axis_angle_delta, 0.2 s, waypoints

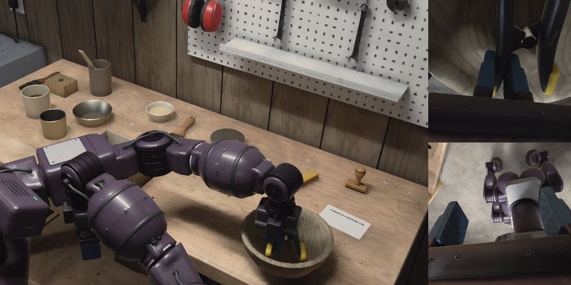R 452 82 139, 0 0 -100, 0 -100 0, 94. L 868 47 82, 0 0 -100, 84 -55 0, 15. Camera 486 -806 973, 21 80 -56, 97 -23 4

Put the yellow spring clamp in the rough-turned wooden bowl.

right position: 0.0 0.0 0.0
left position: 0.0 0.0 -1.1; rotation: 0.09 -0.99 -0.08 0.1; gripper: 3.2
